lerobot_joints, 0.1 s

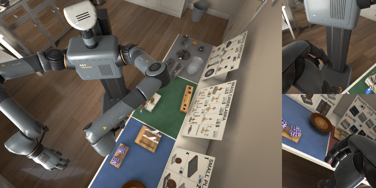R joints 95 81 -94 112 102 -40 3, 601 -181 223, 0 0 -100, 71 70 0, 38, tips 17 20 123, 26 74 125, 6 74 125, -13 40 66. L joints 110 52 -96 92 154 -105 -71, 428 122 286, -30 46 -84, 78 62 6, 24, tips 17 -19 123, 26 -74 125, 6 -43 75, -13 -40 67. Torso joints 597. Base. Camera 650 225 996, -45 3 -89, 8 100 0
{"right_j1.pos": 95.1, "right_j2.pos": 81.2, "right_j3.pos": -94.1, "right_j4.pos": 112.3, "right_j5.pos": 102.0, "right_j6.pos": -39.8, "right_j7.pos": 3.2, "right_grip.pos": 39, "right_thumb_x.pos": 16.6, "right_thumb_y.pos": 19.8, "right_thumb_z.pos": 123.3, "right_index_x.pos": 26.0, "right_index_y.pos": 74.1, "right_index_z.pos": 124.5, "right_middle_x.pos": 5.6, "right_middle_y.pos": 73.8, "right_middle_z.pos": 124.6, "right_ring_x.pos": -13.1, "right_ring_y.pos": 40.3, "right_ring_z.pos": 66.4, "left_j1.pos": 110.0, "left_j2.pos": 51.6, "left_j3.pos": -96.3, "left_j4.pos": 91.6, "left_j5.pos": 154.0, "left_j6.pos": -105.0, "left_j7.pos": -70.8, "left_grip.pos": 25, "left_thumb_x.pos": 17.0, "left_thumb_y.pos": -18.6, "left_thumb_z.pos": 123.4, "left_index_x.pos": 26.0, "left_index_y.pos": -74.2, "left_index_z.pos": 125.2, "left_middle_x.pos": 5.6, "left_middle_y.pos": -43.5, "left_middle_z.pos": 74.6, "left_ring_x.pos": -13.1, "left_ring_y.pos": -40.3, "left_ring_z.pos": 66.8, "t1.pos": 597.1, "forward.pos": 0.0, "left.pos": 0.0, "turn_left.pos": 0.0}

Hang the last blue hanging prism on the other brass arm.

{"done": true}
